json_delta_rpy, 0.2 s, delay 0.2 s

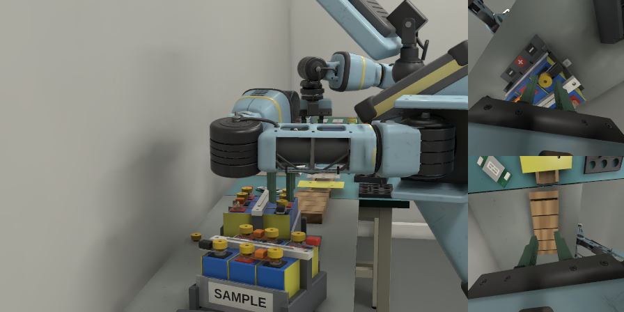R 455 -398 201, 0 1 -100, -95 -32 0, 32. L 406 56 144, 0 0 -100, 73 68 0, 33. Base. Camera -34 1432 511, 37 -91 -18, -93 -37 -2

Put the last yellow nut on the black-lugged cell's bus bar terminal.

{"left": {"position": {"x": 0.0, "y": 0.1, "z": 4.0}}}
